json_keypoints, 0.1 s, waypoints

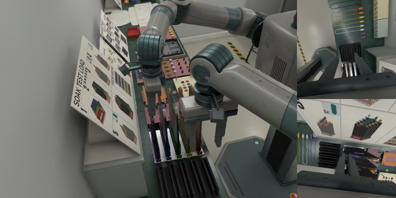R 650 88 293, 9 0 -100, -6 -100 0, 11. L 542 325 355, 0 0 -100, 100 -6 0, 60. Camera 720 712 893, -8 -75 -65, -97 20 -11
{"right": {"points": [640.1, 88.2, 412.2, 651.3, 102.9, 292.7, 649.4, 72.5, 292.6]}, "left": {"points": [542.4, 325.5, 474.6, 582.4, 323.1, 354.6, 502.1, 327.6, 354.6]}}

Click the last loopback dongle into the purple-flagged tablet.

{"right": {"points": [639.4, 87.8, 391.1, 650.4, 97.1, 271.5, 649.3, 77.1, 271.6]}, "left": {"points": [542.7, 325.4, 474.4, 582.7, 323.4, 354.4, 502.4, 327.7, 354.4]}}
